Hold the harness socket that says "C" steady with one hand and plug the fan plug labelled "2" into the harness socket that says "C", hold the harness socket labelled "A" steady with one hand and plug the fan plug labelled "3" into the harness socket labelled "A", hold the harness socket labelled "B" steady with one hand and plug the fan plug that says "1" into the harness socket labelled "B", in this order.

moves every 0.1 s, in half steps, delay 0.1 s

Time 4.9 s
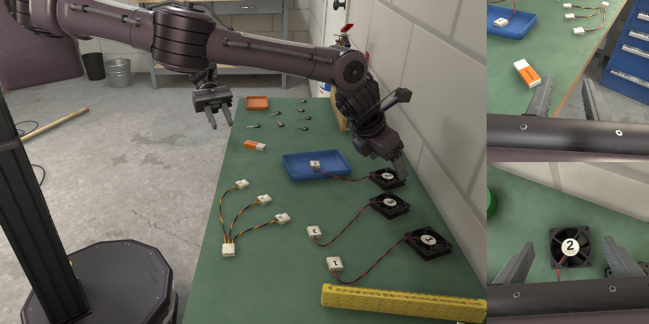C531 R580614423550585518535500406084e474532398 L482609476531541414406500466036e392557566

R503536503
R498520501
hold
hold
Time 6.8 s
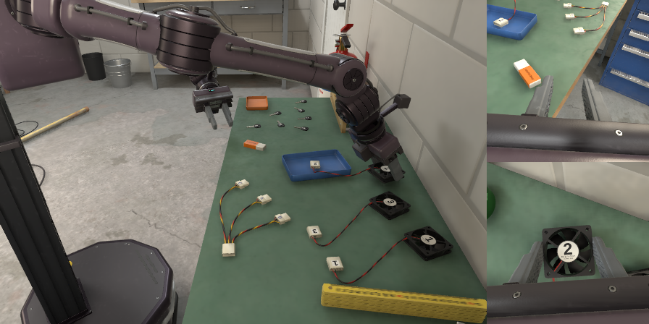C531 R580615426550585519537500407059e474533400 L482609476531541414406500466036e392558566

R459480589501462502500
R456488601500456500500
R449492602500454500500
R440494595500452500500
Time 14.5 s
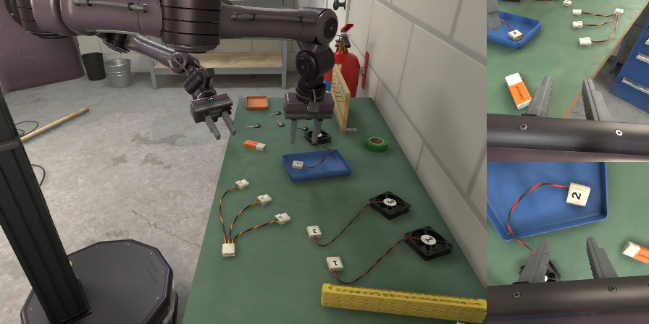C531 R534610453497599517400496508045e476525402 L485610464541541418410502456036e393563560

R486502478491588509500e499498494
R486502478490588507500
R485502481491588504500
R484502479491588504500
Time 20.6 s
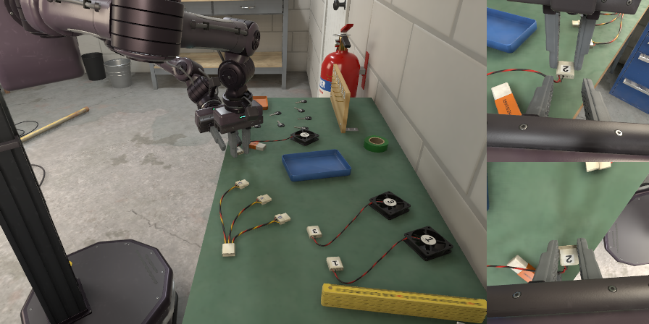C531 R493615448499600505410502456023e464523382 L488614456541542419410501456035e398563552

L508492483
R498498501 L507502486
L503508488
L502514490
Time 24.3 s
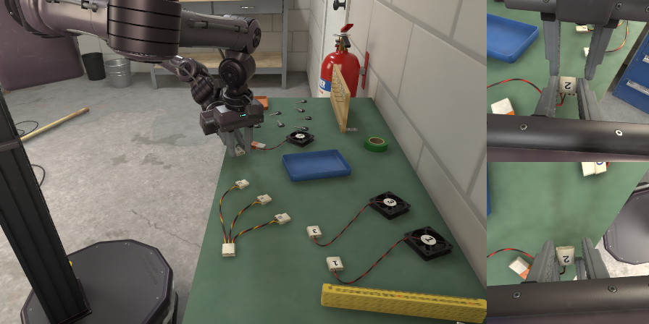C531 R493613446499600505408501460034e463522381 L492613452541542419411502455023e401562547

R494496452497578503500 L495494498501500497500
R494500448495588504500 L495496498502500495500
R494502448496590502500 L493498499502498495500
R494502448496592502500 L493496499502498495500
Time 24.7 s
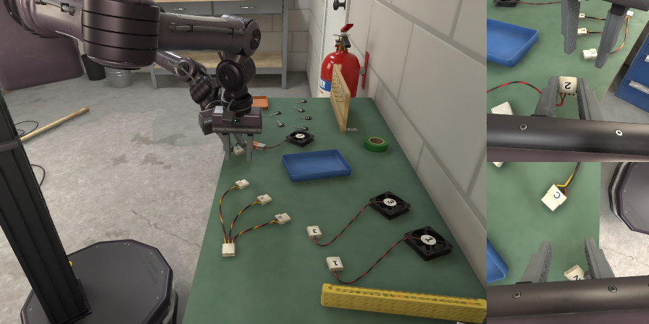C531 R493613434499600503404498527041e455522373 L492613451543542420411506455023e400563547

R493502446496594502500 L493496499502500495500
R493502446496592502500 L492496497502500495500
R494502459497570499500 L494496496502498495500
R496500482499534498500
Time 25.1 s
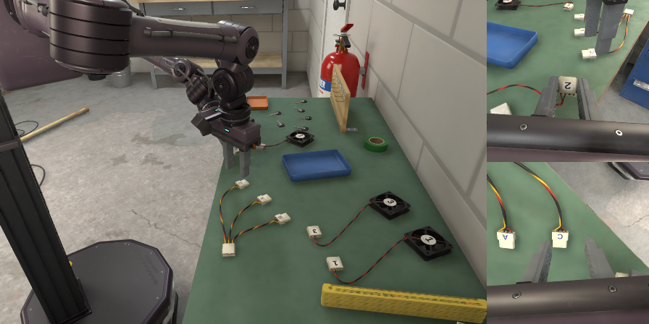C531 R492613424500600502437498577041e449522368 L491612450545541421411509455023e400563548

R497498497500508500500
hold
hold
hold
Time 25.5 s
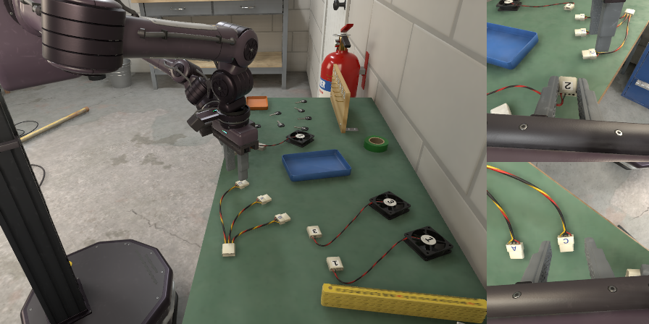C531 R492614422500600502443499582041e447522367 L491612450546541421412510454023e399563548

R497522497497500499492
R497542497
R497536499
R497520499498502501500
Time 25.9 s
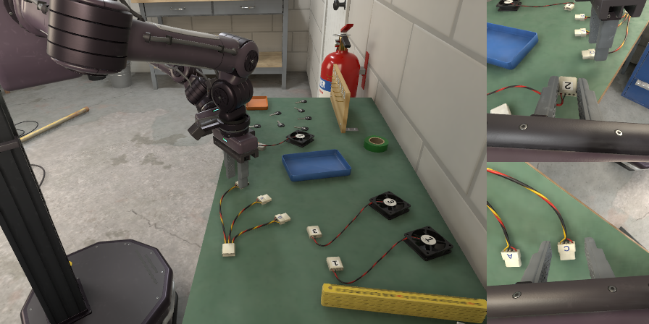C531 R491620422500600500443500582035e449522368 L491612450546541421412510454023e399563548

R497508499
hold
hold
R496498502502500499467
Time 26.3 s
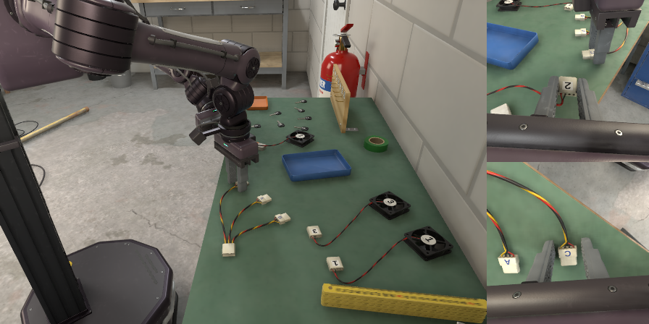C531 R492622422500600500444500583033e450522369 L491612450546541421412510454023e399563548

hold
hold
hold
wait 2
R499488503499492498500
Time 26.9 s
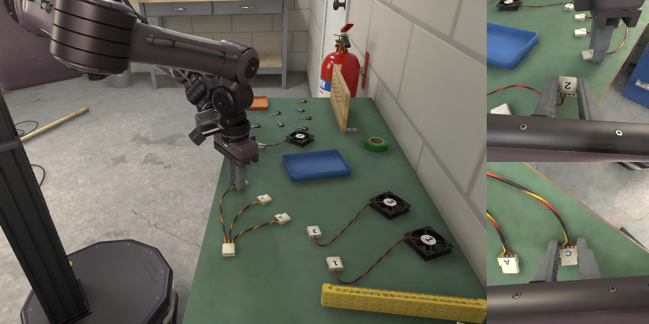C531 R492622422500600500444500583022e450522369 L491612450546541421412510454023e399563548

R500478509499480498500
R503478521501454497500
R503486531503428497500
R506490537504416494500
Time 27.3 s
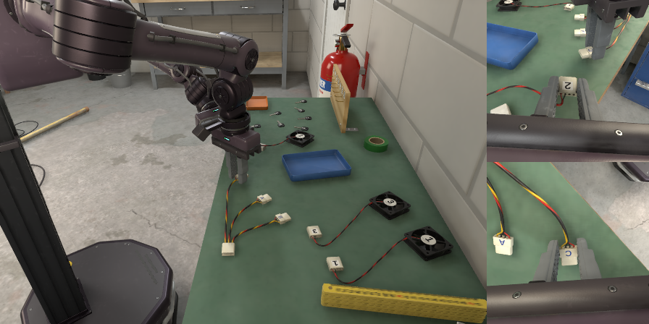C531 R492618425501600501424500565022e450522369 L491612450546541421412510454023e399563548

R507492539503410492500
R505492540501408493500
R506490541500410491500 L495500498500502500500
R506490541502410490500 L494502496
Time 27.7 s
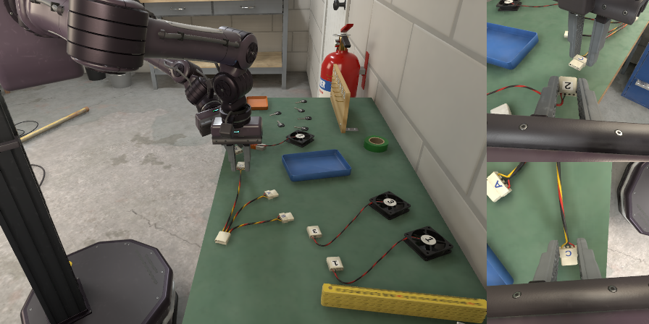C531 R494617434504600505400504502022e453523371 L491612450546541421412510454023e399563548

R506492537500414491500 L496502495501502502500
R503494521499446494500
hold
R498498501
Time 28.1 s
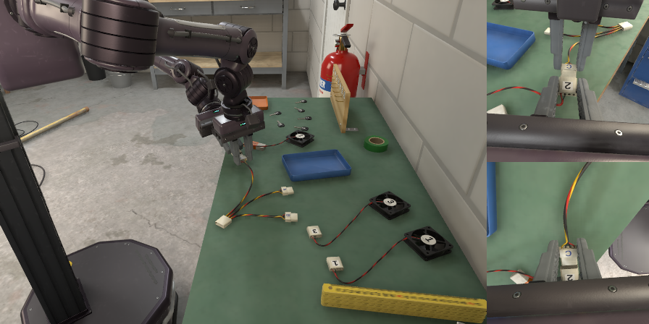C531 R496616440506599508412509454022e456523374 L490613449544542421411509455023e400563548

hold
R498498501500500500500
hold
L496500502
L495502504499498498500
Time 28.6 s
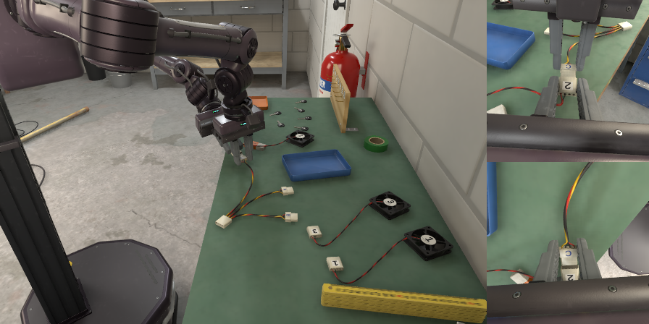C531 R496616440506599508412509454022e456523374 L490613449544542421411509455023e400563548

R496498500 L495502502
L497500499497500499500
hold
L499498498
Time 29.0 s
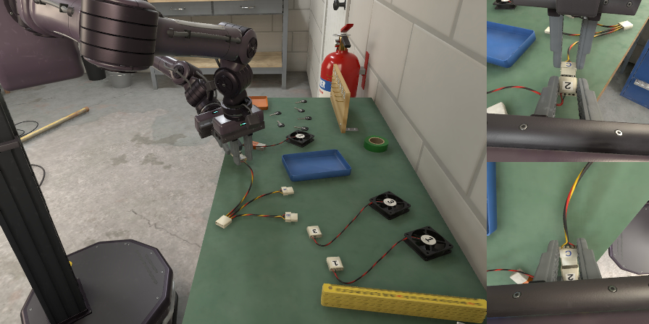C531 R495615440506599508412509454022e456523374 L490614450545541421411510455023e399564548

L498498496
hold
hold
hold
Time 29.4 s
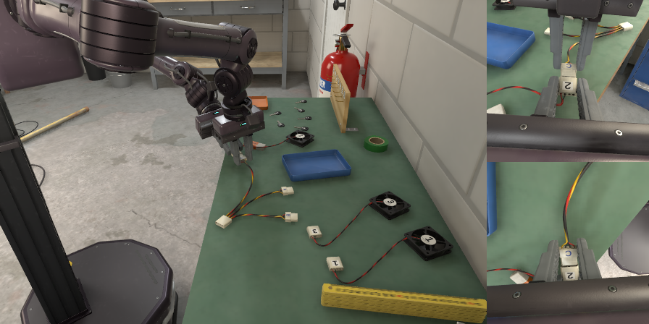C531 R495616440506599508412509454022e456523374 L490614449545541421411509455023e399564547

L498498501
L497498499
L498498496
hold
L499498498
L499498498
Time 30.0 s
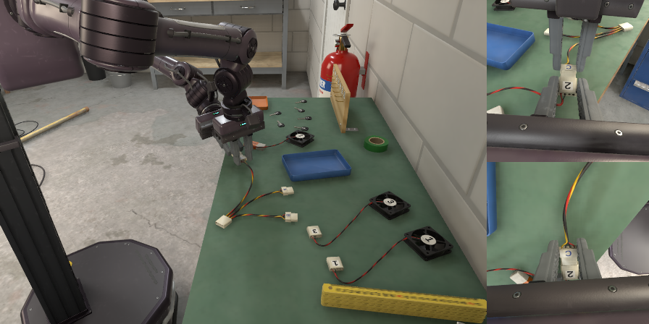C531 R495616440506599508412509454022e456523374 L491614448545541420411509455023e400564547

hold
R497498503
L497498499
hold
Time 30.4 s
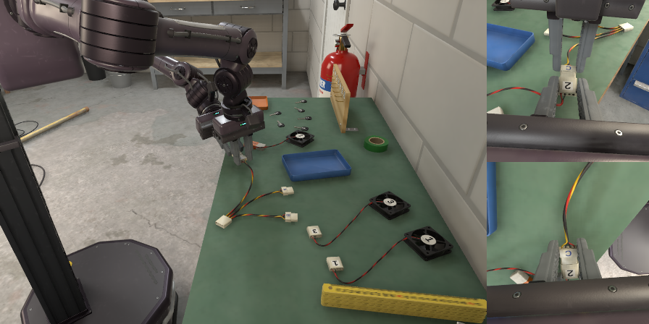C531 R495616440506599508412509454022e456523374 L491614448545541421411509455023e400564546

hold
R495496504503498501500 L499494492499500498500
R495496509 L499492487
R493498514504502500500 L499490483497498497500
R491498519505504502500 L497488479
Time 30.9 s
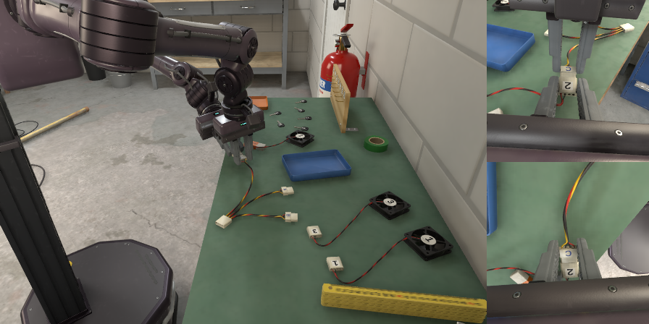C531 R495615440506599508412509454022e456523374 L491614448546541421412510454023e400564546

R491496519505496502500 L496486477495506498500
R494496520507488501500 L498484477495512498500
R492498521507496501500 L499486474494504496500
R490498518506506504500 L498486472494496496500
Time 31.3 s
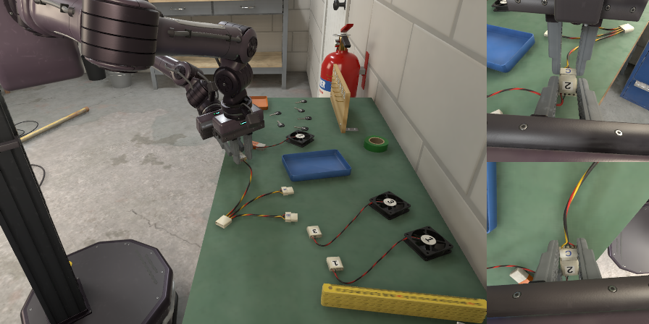C531 R495615441506599509413509452022e456523374 L491613447544541420411510455023e401563545

R489498520505500502500 L497486473494502496500
R492498521506490499500 L499486474495512498500
R492498521507496501500 L499488474495506498500
R491498519508506503500 L498488472494496496500
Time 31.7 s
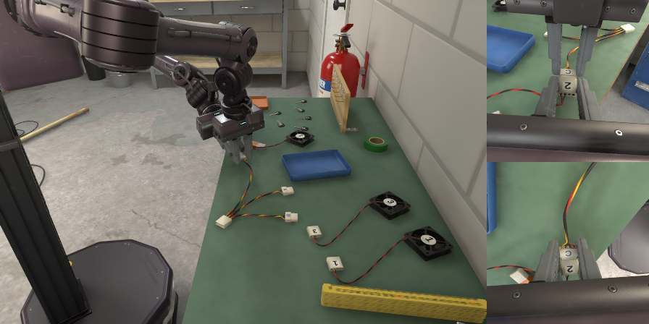C531 R495615441506599508413510452022e456523374 L492613447544542420411510456023e401563545

R491498519507500501500 L497488475494502496500
R491498519504488500500 L497486475495512498500
R493498519505492502500 L497488475495508498500
R491500519506500504500 L497488475495500498500
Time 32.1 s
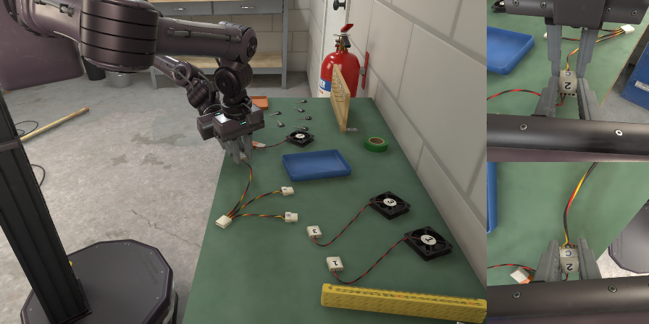C531 R495615441506599508413509452022e456523374 L492613446544541420411510456023e401563544

R491498519507502501500
hold
R491498519
hold
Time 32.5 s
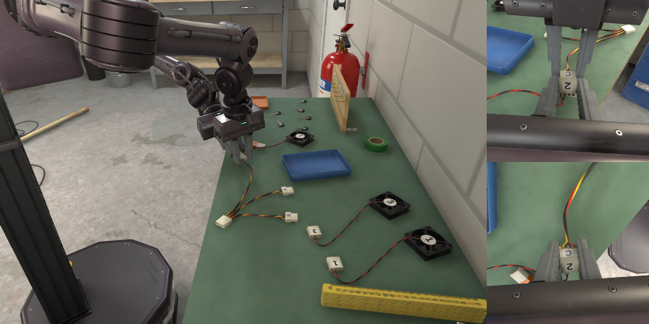C531 R495615440506599508412509453022e456523374 L492613446545542421412510454023e401563544

L498488477494502496500
R490498522508502503500 L497486475494500496500
R488498523508504503500 L497486473494498496500
R490498522507496501500 L497486473494506496500
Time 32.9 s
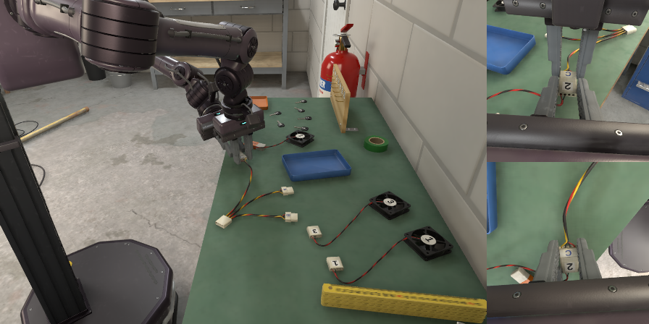C531 R495615441506599509411509455022e456523374 L492613446547542422412510453023e401563545

R492498521505488502500 L498486472494514496500
R493500519505492502500 L499488474495508498500
R493500514504500500500 L497492479495500498500
R495500502502504499500 L496498491497498499500
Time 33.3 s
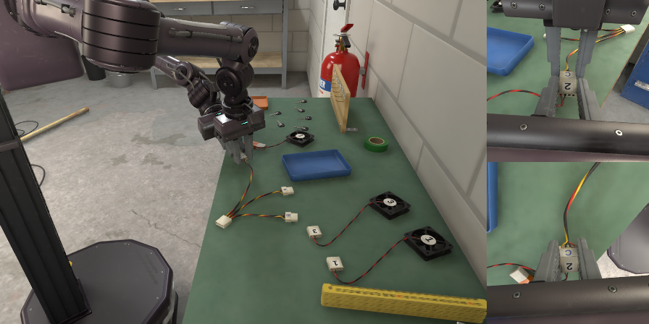C531 R496615441506599509413509452022e456523374 L492613446545542421411510455023e402563544

R498500490499504498500 L498504501500500500500
L499504503
R498498496 L497502503
hold
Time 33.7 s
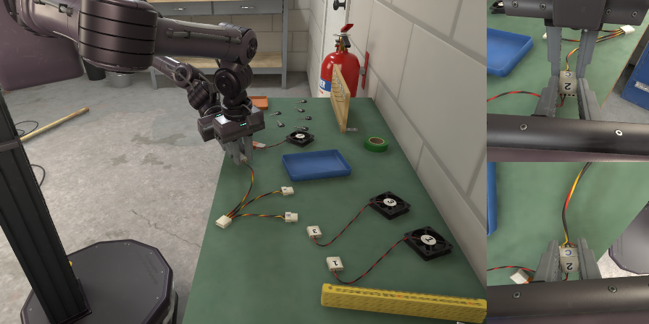C531 R495616440506599508412510454022e456523374 L492614445545541420411510455023e401563543

L498500505500498500500
hold
hold
L497502503501498502512
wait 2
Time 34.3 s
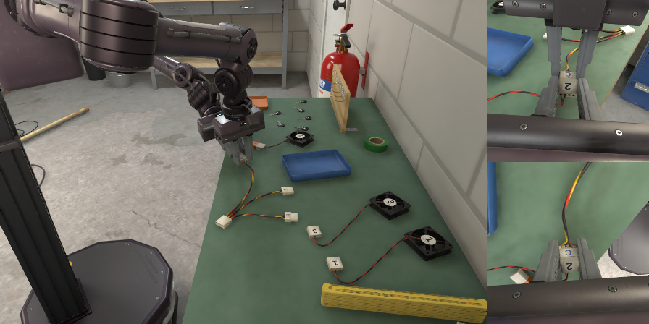C531 R495616440506599508412509454022e456523374 L492614445545541420411510455023e401563543

hold
hold
hold
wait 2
R497498497500506500500 L490486511
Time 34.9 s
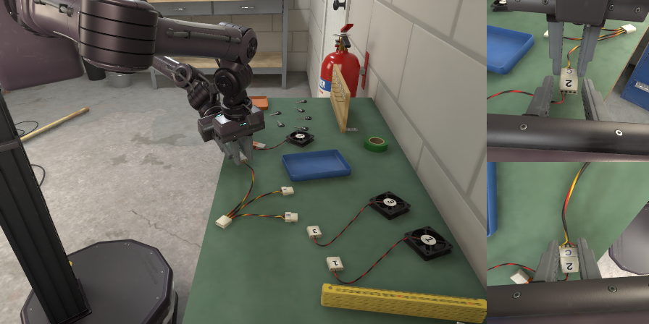C531 R496615440507599508412509454022e456523374 L492614446545541421412510454035e401563543

R497500493501518502500 L478470534
R496500486500538504500 L465458560
R494500476499564507500 L455448575
R492500468500582509500 L461458564
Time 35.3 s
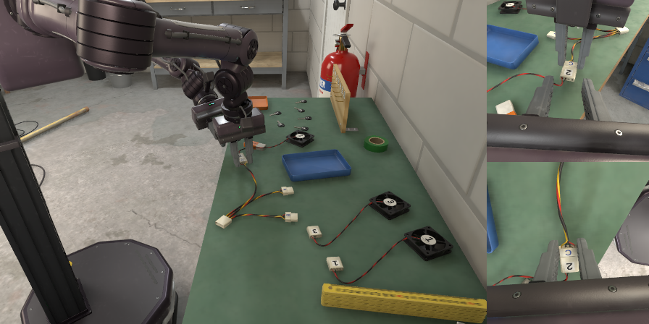C531 R495616436505600506402506482022e455523373 L486606457546541421412510454035e395561558

R491500465500588509500 L480478529e483498525
R492502462499590507500 L495494502
R493504461499590507500
R492502464498592505500
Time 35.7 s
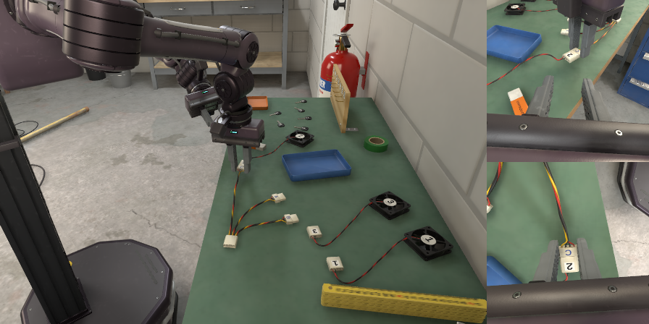C531 R494616429503600503409501542022e452522371 L483603461545541421412509454035e393561562

R491500467496590506500
R493498475497568503500
R497498488498534501500
hold
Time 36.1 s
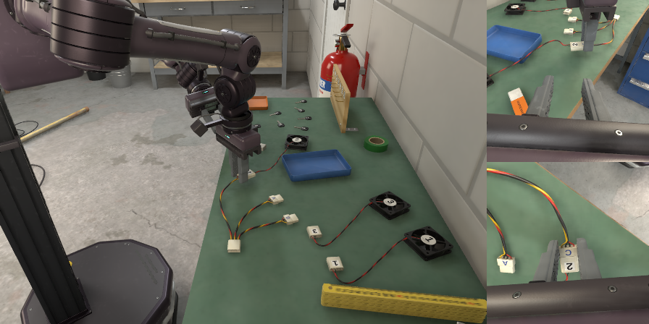C531 R493617422500600501447500585022e449521369 L483603461545541421412509454035e393561562

hold
hold
hold
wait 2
R497506499
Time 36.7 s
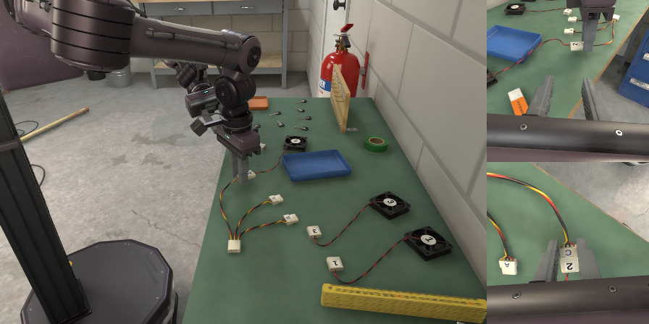C531 R493617423500600500447500585022e450521369 L483603461545541421412509454035e393561562

R497514499
R496518502
R498516501
R498508501
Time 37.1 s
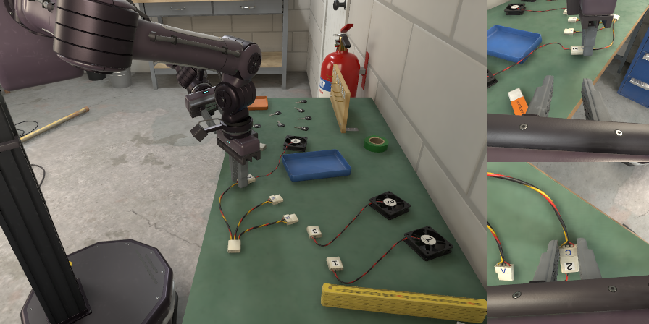C531 R493621423500600500447500585022e451522370 L483604461545541421412509454035e393561562

hold
hold
R497498499
R497498499
hold
R497498499500500500511
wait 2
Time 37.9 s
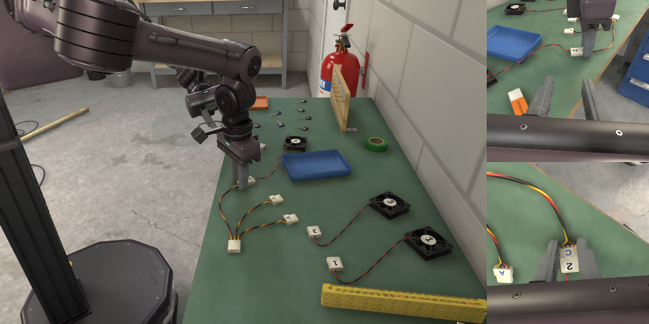C531 R493621422500600500447500585022e451522370 L483603461545541421412509454035e393561562

hold
hold
hold
R499486498500498500508 L495502485492498501500
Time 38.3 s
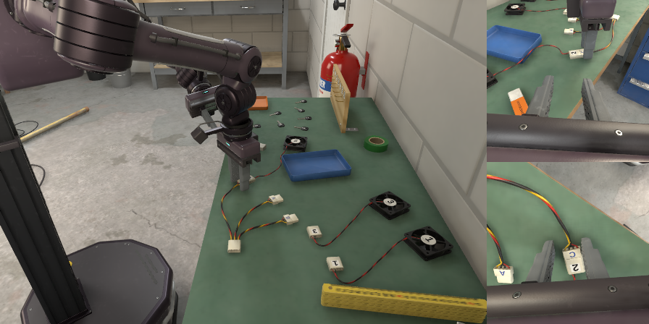C531 R493621422500600500447500585033e451522369 L483603461545541421412509454035e393561562

R504462494497494499500 L494510457477494504500
R522456477493480499500 L491516436468490506500
R549472447486456502500 L490516430463490506500
R568488428480440505500 L494512448471494504500
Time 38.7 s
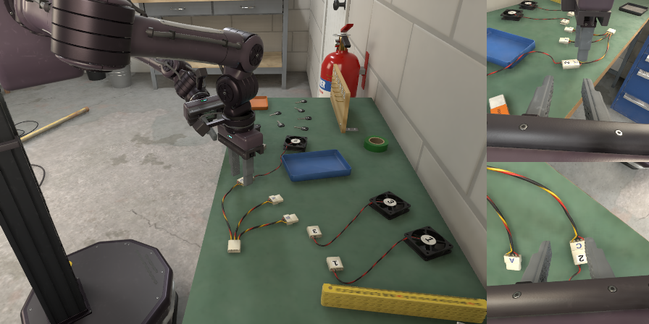C531 R495615420501600498441502581041e450521369 L483606453548531417413500450035e391568556

R577494419478432505500 L496506477
R578496416476430506500 L497500499498498501500
R578494414474430510500
R578494414473430512500e542506540 Le503500497
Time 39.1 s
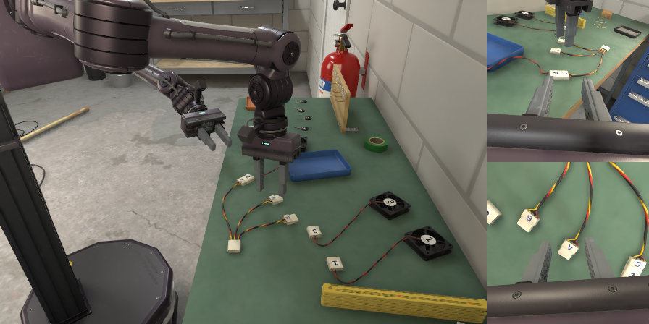C531 R512614402501598483409508541041e455523373 L482608446550521416415491448035e389574550

R580494415474430516500
R564492434480448514500
R525498467489476505500
R503498492
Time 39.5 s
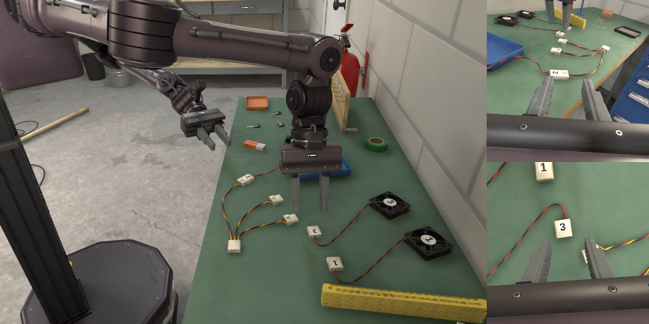C531 R529613385502594467400499494041e463524381 L482608446550521416415491448035e389574550

hold
hold
hold
R499498503
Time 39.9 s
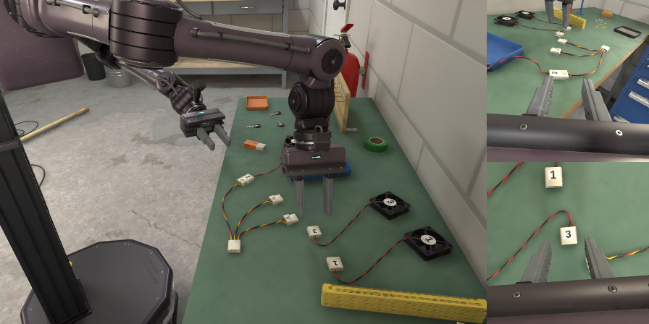C531 R529613384503594465400500491041e463524381 L482608446550521416415491448035e389574550

R499498503 L500498500
R499498503
L498498501
hold
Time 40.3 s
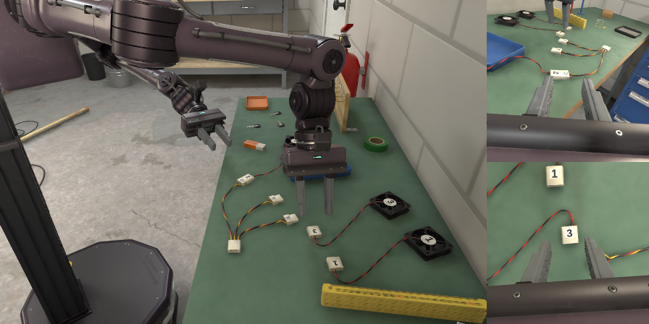C531 R530613384503594465400500491041e463525382 L482608446550521416415491448035e389574550

hold
R493520494500498500492
R489540490
R492534493
R497520497
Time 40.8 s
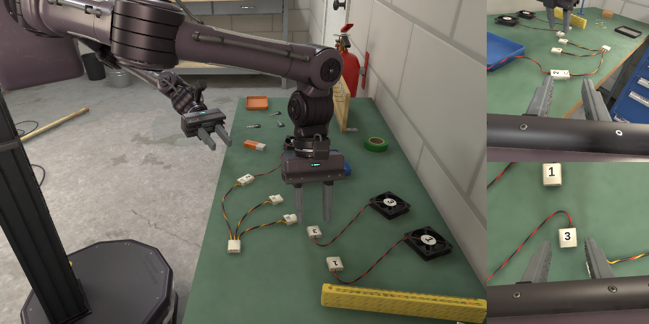C531 R529618383503594465400500490041e463526382 L482608446550521416415491448035e389574550

L496498502
R496500502
R496496502499500498467
hold
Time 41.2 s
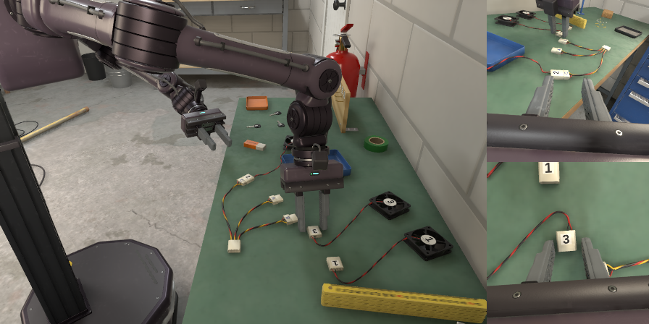C531 R529621383503594465400500490026e464526382 L482608446550521416415491448035e389574550

R497498499500500500500
R498498501
hold
hold
